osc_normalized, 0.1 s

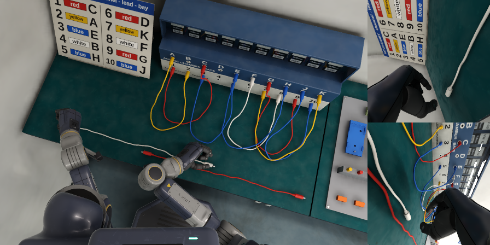R 345 -23 60, 4 -77 -64, 100 2 3, 13, tips 15 27 125, 15 66 126, 6 43 74, -10 40 66, -21 39 60. L 332 511 59, 3 77 -64, -100 1 -4, 13, tips 15 -27 124, 15 -67 125, 6 -44 74, -10 -40 66, -22 -39 60. Base. Camera 149 -10 1148, 27 9 -96, 29 -96 -1

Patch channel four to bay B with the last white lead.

[-0.003, 0.003, -0.001, 0.004, 0.002, -0.015, 0.73, 0.000, 0.000, 0.000, 0.000, 0.000, 0.000, 0.000, 0.000, 0.000, 0.000, 0.000, 0.000, 0.000, 0.000, 0.000, 0.000, 0.000, 0.000, 0.000, 0.000, 0.000, 0.73, 0.000, 0.000, 0.000, 0.000, 0.000, 0.000, 0.000, 0.000, 0.000, 0.000, 0.000, 0.000, 0.000, 0.000, 0.000, 0.000, 0.000, 0.000]
